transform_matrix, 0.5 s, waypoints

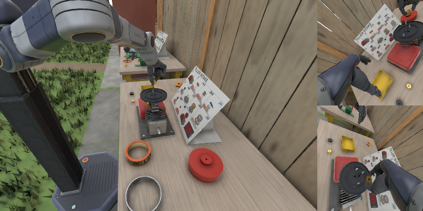R 503 -24 300, 0 0 -100, 61 79 0, 9, tips 15 30 124, 15 63 126, 6 45 63, -10 43 56, -22 41 51. L 463 311 322, 0 0 -100, -91 42 0, 94, tips 15 7 124, 24 -102 125, 6 -101 125, -10 -40 66, -21 -39 59. Base. Camera 380 -688 606, 18 81 -56, 98 -21 1
right matrix: -0.791 0.612 0.001 0.503 0.612 0.791 0.002 -0.024 0.001 0.002 -1.000 0.300; gripper: 0.009; thumb: 0.015 0.030 0.124; index: 0.015 0.063 0.126; middle: 0.006 0.045 0.063; ring: -0.010 0.043 0.056; little: -0.022 0.041 0.051
left matrix: -0.420 -0.908 0.002 0.463 -0.908 0.420 0.002 0.311 -0.003 -0.001 -1.000 0.322; gripper: 0.094; thumb: 0.015 0.007 0.124; index: 0.024 -0.102 0.125; middle: 0.006 -0.101 0.125; ring: -0.010 -0.040 0.066; little: -0.021 -0.039 0.059
base: 0.000 0.000 0.000

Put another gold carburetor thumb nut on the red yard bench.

right matrix: -0.711 0.704 -0.001 0.511 0.704 0.711 0.000 -0.078 0.000 -0.001 -1.000 0.288; gripper: 0.000; thumb: 0.015 0.041 0.121; index: 0.017 0.052 0.122; middle: 0.006 0.044 0.063; little: -0.021 0.041 0.052
left matrix: -0.419 -0.908 0.002 0.464 -0.908 0.419 0.003 0.311 -0.003 0.000 -1.000 0.322; thumb: 0.015 0.008 0.125
